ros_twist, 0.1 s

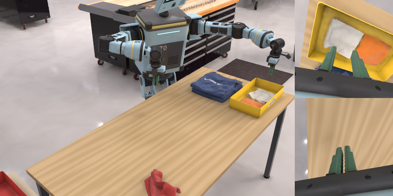R 418 -232 240, -1 0 -100, 63 78 -1, 6. L 547 580 206, 0 0 -100, 56 -83 -1, 34. Base. Camera 1980 -907 1138, -80 31 -51, 38 93 -2

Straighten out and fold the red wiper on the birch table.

right_twist: {linear: {x: 0.049, y: 0.048, z: 0.010}, angular: {x: -0.04, y: -0.22, z: 0.39}}
right_gripper: {position: 0.040}
left_twist: {linear: {x: -0.076, y: -0.117, z: 0.098}, angular: {x: -0.10, y: 0.07, z: 0.44}}
left_gripper: {position: 0.050}
cmd_vel: {linear: {x: 0.000, y: 0.000}, angular: {z: 0.00}}
